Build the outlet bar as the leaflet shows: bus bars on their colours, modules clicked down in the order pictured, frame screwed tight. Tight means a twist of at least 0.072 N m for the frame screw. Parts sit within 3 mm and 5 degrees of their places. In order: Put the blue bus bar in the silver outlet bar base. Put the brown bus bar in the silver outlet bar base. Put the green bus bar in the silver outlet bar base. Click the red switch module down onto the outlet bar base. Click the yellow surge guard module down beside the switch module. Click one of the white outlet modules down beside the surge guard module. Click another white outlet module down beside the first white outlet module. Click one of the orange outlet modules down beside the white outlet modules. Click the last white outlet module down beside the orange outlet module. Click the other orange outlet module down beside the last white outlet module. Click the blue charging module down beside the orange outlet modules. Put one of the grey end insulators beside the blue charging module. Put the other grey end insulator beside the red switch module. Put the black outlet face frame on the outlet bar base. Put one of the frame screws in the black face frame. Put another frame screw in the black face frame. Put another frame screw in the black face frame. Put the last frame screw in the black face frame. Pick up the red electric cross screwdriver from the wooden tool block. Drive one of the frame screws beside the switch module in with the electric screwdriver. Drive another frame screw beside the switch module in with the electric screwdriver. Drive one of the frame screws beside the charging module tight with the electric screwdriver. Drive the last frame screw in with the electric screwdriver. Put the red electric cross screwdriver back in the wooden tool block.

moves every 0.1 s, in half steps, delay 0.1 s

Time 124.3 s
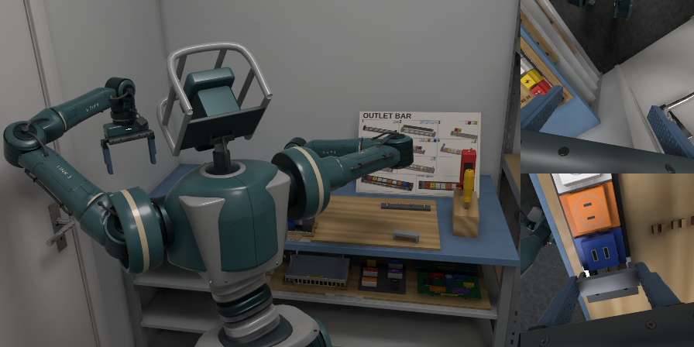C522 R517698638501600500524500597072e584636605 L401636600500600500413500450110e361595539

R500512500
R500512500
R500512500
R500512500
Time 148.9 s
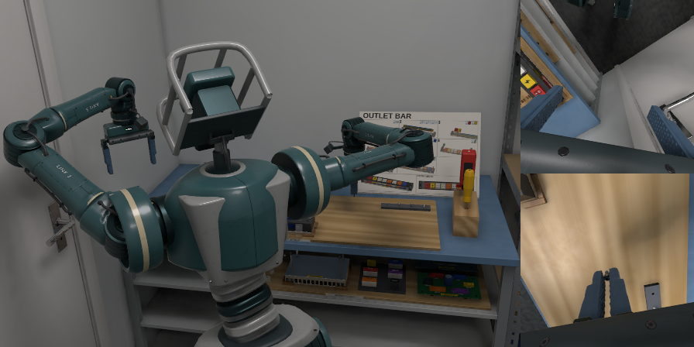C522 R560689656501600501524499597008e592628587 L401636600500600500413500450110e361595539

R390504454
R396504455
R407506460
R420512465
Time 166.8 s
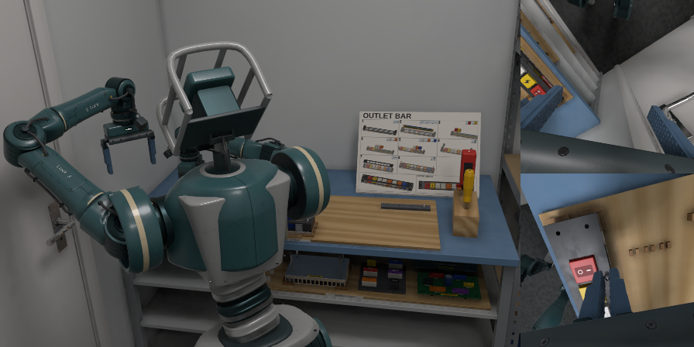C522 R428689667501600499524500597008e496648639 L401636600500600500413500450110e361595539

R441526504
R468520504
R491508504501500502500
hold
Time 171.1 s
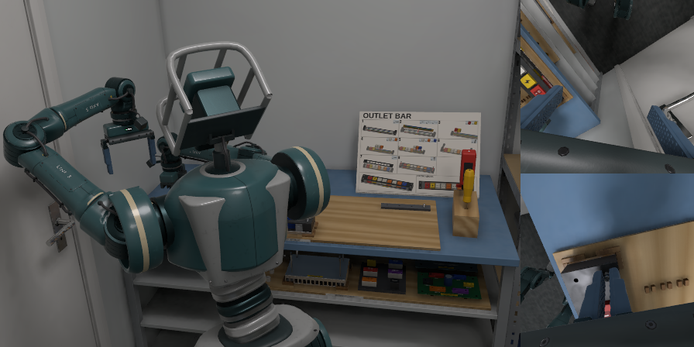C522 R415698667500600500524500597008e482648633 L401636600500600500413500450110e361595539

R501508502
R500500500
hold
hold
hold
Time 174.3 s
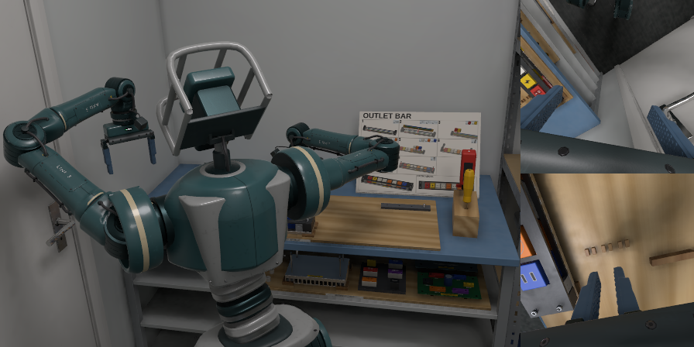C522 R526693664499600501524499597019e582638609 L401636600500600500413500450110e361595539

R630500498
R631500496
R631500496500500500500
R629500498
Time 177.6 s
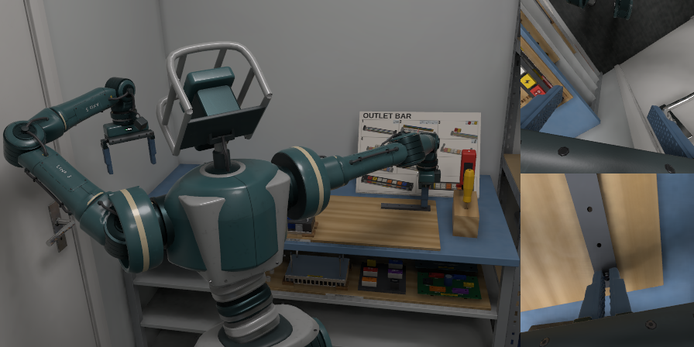C522 R621706662500600500524500597008e588632597 L401636600500600500413500450110e361595539

R500474500
R500458500
R492448500
R455440499e511482466
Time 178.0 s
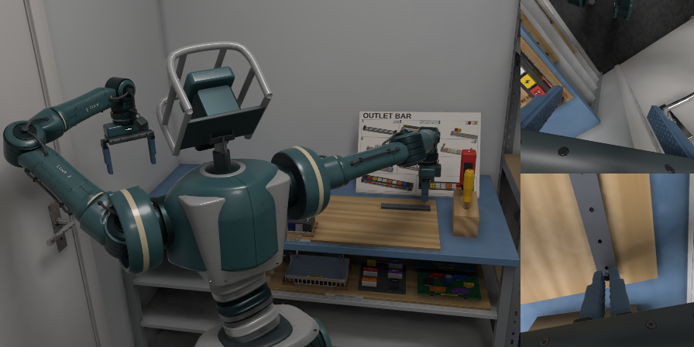C522 R621698662500600500524500597008e589630594 L401636600500600500413500450110e361595539

R414440499e513476456
R385456498e511478457
R373480497e506486475
R367496495
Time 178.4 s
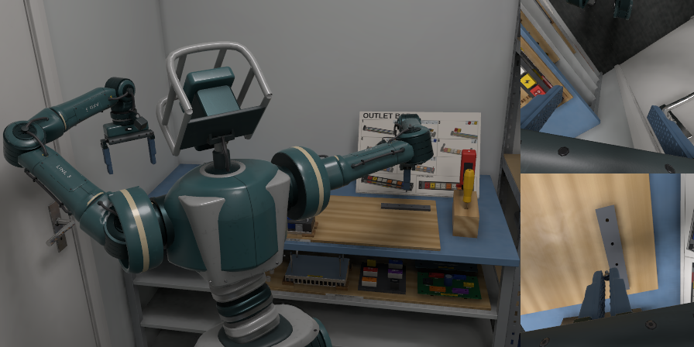C522 R600689662501600500524499597008e591626586 L401636600500600500413500450110e361595539

R365500495
R365502495
R365502497
R365504497
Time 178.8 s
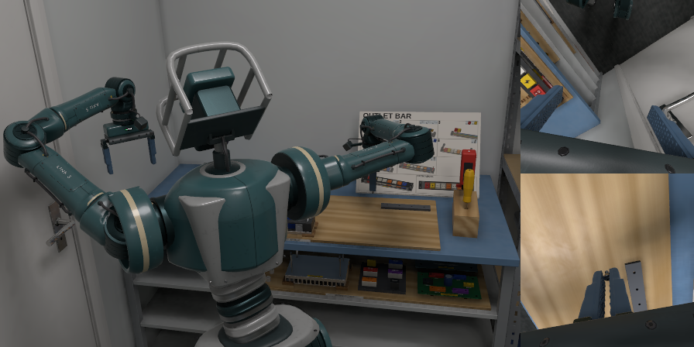C522 R572689661501600500524500597008e591626588 L401636600500600500413500450110e361595539

R365502497
R365502495
R369502496
R369502498
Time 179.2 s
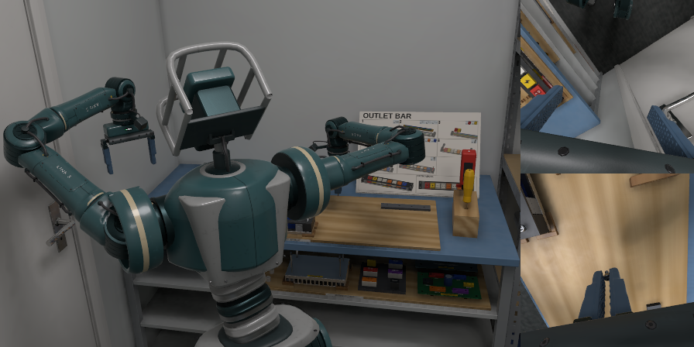C522 R543689660501600500524500597008e587631598 L401636600500600500413500450110e361595539

R369500498
R367500497
R367500497e433550584
R369500498
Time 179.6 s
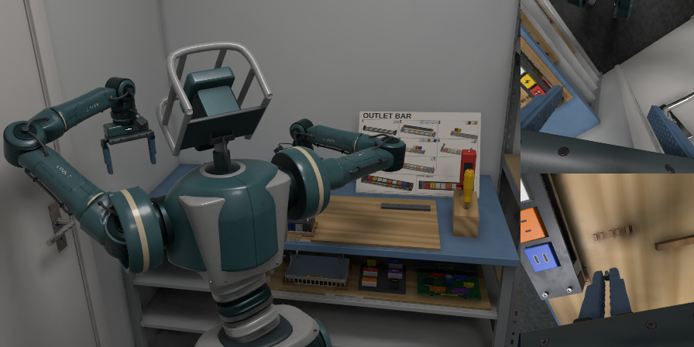C522 R515689659500600500524500597008e576643615 L401636600500600500413500450110e361595539

R369500498
R369502498
R369502498
R369500498
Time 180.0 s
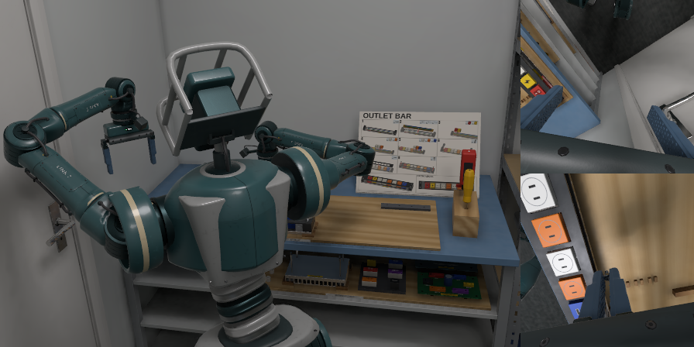C522 R488689659500600500524500597008e556651631 L401636600500600500413500450110e361595539

R367500495e389504548
R367500497e384488541
R369500498
R369502498
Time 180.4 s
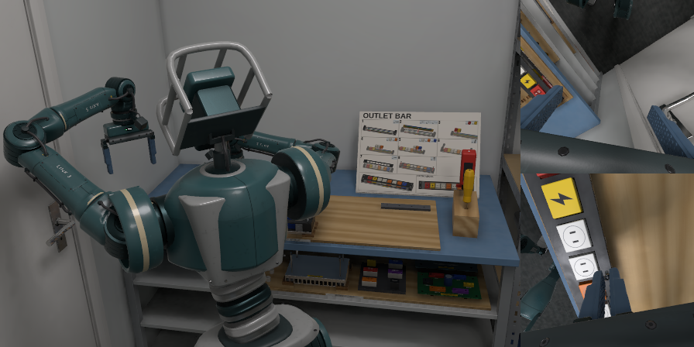C522 R460689658501600500524500597008e531651640 L401636600500600500413500450110e361595539

R369500498
R369500498
R372500499
R383504499
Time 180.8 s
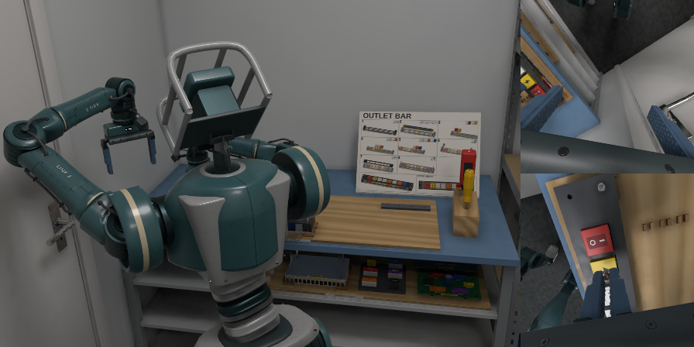C522 R432689657501600499524500597008e504649640 L401636600500600500413500450110e361595539

R399510501
R419520500
R442528502501500502500
R468522502
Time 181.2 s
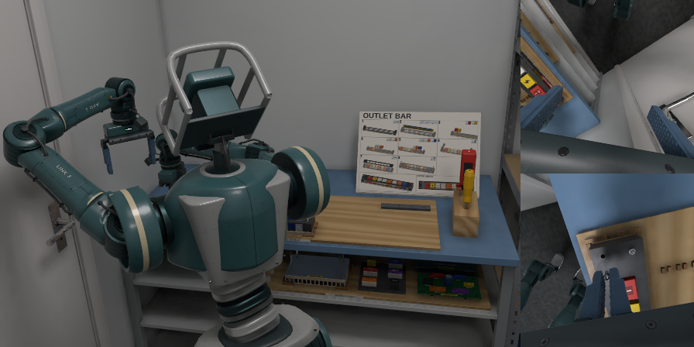C522 R414693657501600500524500597008e485647635 L401636600500600500413500450110e361595539

hold
hold
hold
R500500500
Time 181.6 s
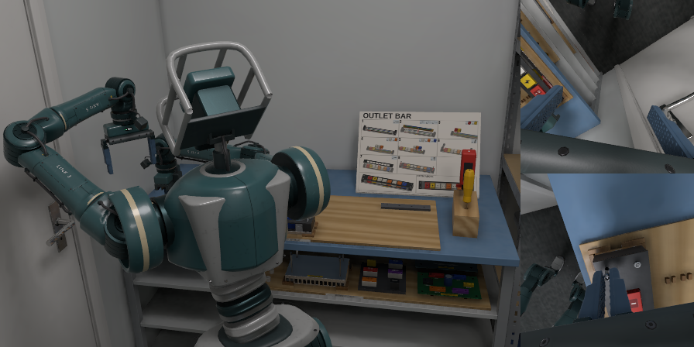C522 R413694657500600500524500597008e484648634 L401636600500600500413500450110e361595539

hold
R500502502
R500506502
R500510500
R500512500
R502512500
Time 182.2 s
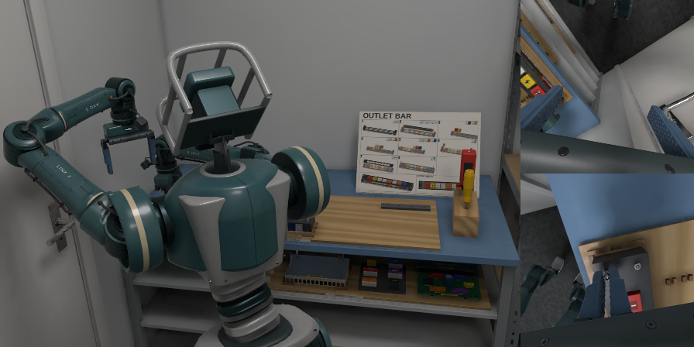C522 R413695657500600500524500597008e484648634 L401636600500600500413500450110e361595539

R500512500
R500512500
R500512500
R501510502
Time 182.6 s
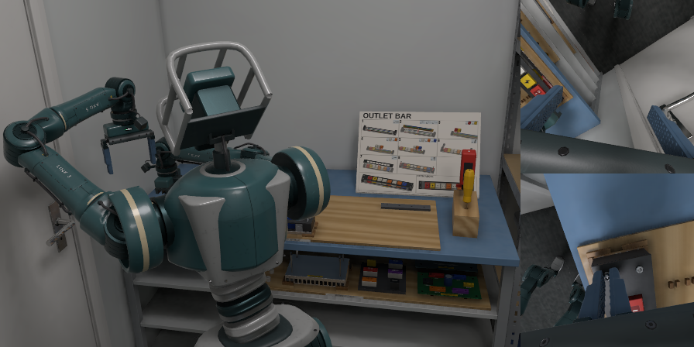C522 R413698657500600500524500597008e484649634 L401636600500600500413500450110e361595539

R500500500
R501500502
hold
hold
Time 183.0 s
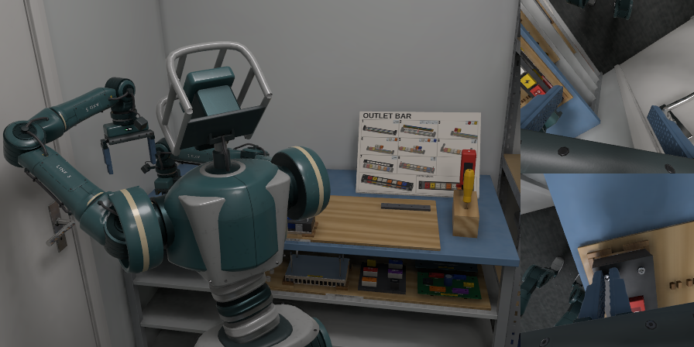C522 R413698657500600500524500597008e484649634 L401636600500600500413500450110e361595539

hold
hold
R501500502500500500511
hold
hold
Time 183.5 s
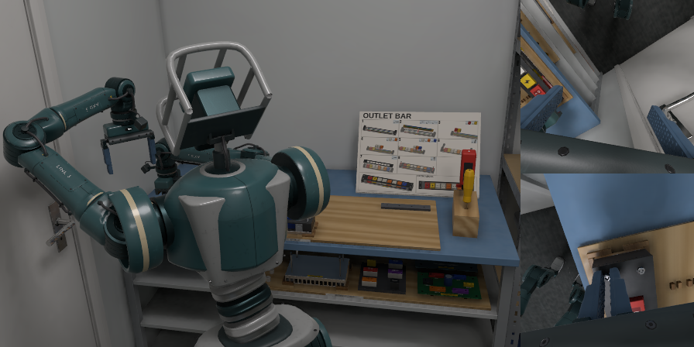C522 R413698657500600500524500597013e485649634 L401636600500600500413500450110e361595539

hold
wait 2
R500496500 L500496500
R500486500e500486500 L500486500e500486500
R500470500e500468500 L500470500e500468500
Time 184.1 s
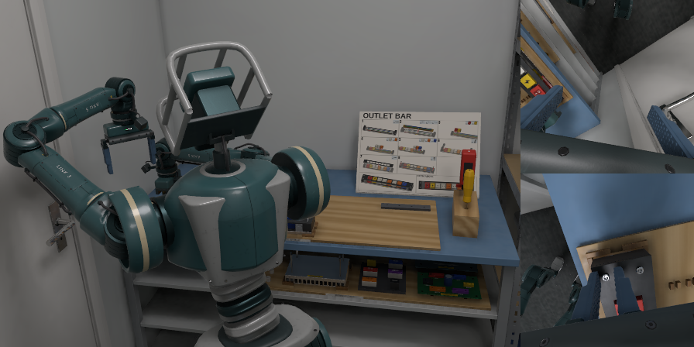C522 R413697657500600500524500597019e485648634 L401635600500600500413500450110e361594539

R500454500e500456500 L500456500e500456500
R500446500e500452500 L500446500e502454500
R500448500e500452500 L500448500e502454500
R500452500e500454500 L500452500e500454500
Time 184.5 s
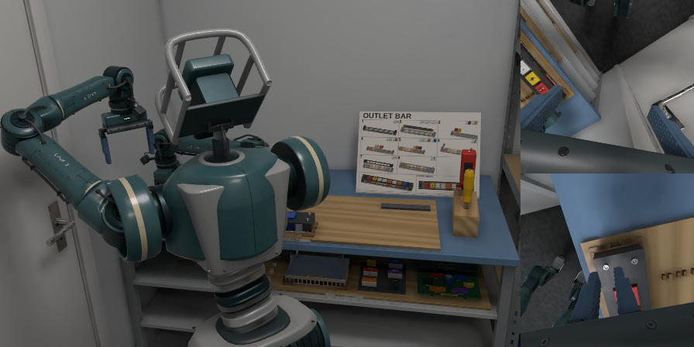C522 R413687657500600500524500597019e485639634 L401625600500600500413500450110e361584539

R500456500e500456500 L500456500e500454500
R500456500e500456500 L500456500e500456500
R500458500e500456500 L500458500e500458500
R500460500e500458500 L500458500e500458500
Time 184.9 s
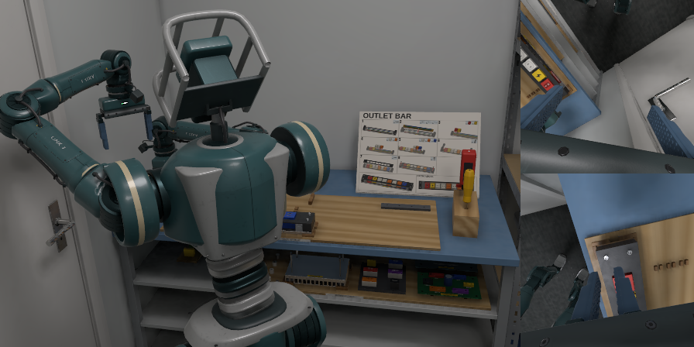C522 R413678657500600500524500597019e485629634 L401616600500600500413500450110e361575539

R500468500e500462500 L500468500e498460500
R500482500e500474500 L500482500e496472499
hold
hold
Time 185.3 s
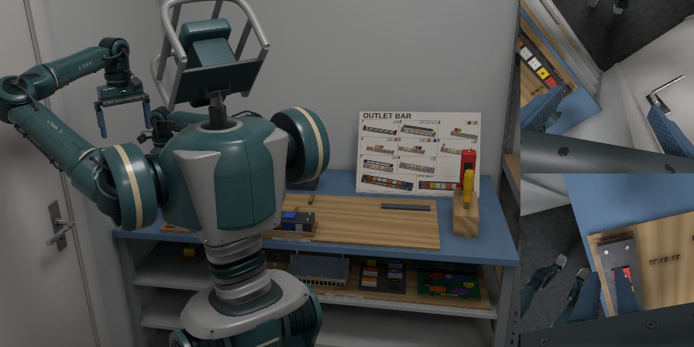C522 R413672657500600500524500597019e485623634 L401610600500600500413500450110e361569539

hold
hold
R509496498500500500540
R552492497500500500540
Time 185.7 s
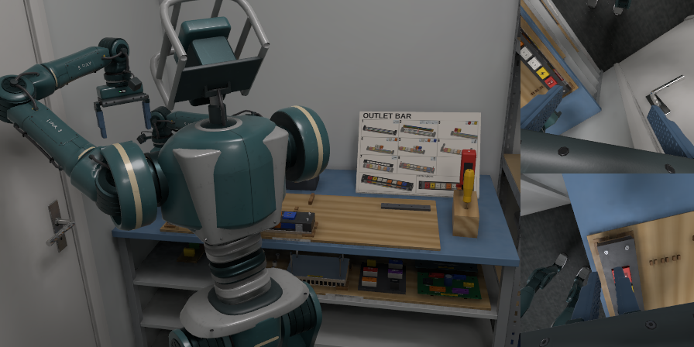C522 R413672657500600500524500597019e485624634 L401610600500600500413500450110e361569539

R602490495500500500539
R631488496
R636486493
R634484493
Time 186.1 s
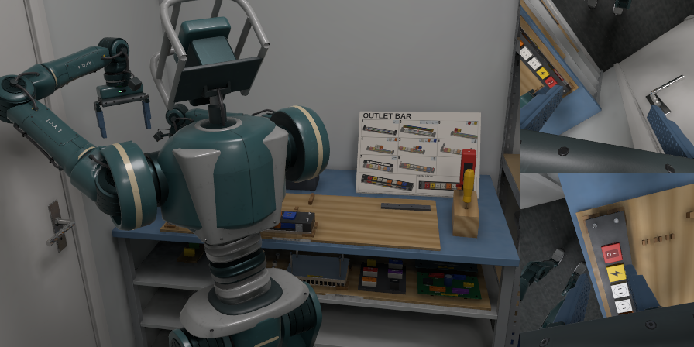C522 R434670657499600501524499597055e511626641 L401610600500600500413500450110e361569539

R634486493
R636486493
R636486493499502498500
R636484493
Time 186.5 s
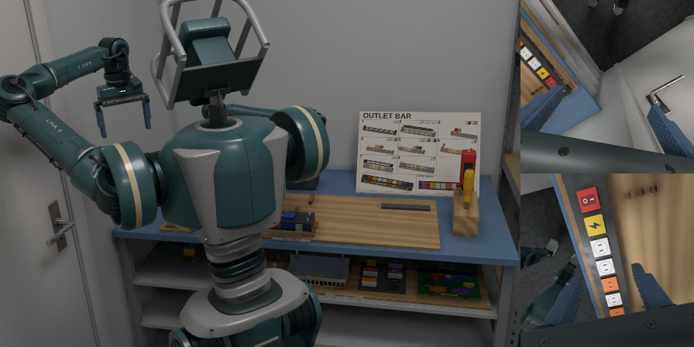C522 R462667655499600501524499597062e538625638 L401610600500600500413500450110e361569539

R634484493
R634486493
R636486493
R636484493
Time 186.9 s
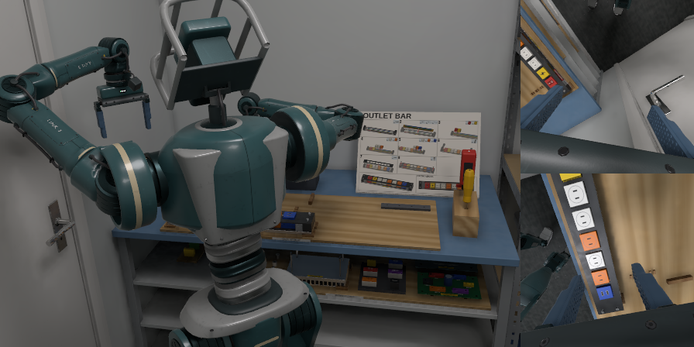C522 R486664654500600501525499597062e557622631 L401610600500600500413500450110e361569539

R633484495
R631486494
R631486494
R631484494498502500500
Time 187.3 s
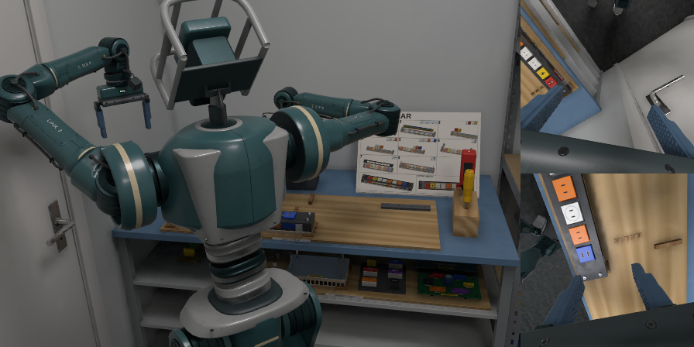C522 R518661653500600501525500597062e582612608 L401610600500600500413500450110e361569539

R631484494
R633486495
R633486495
R631486494e522474423
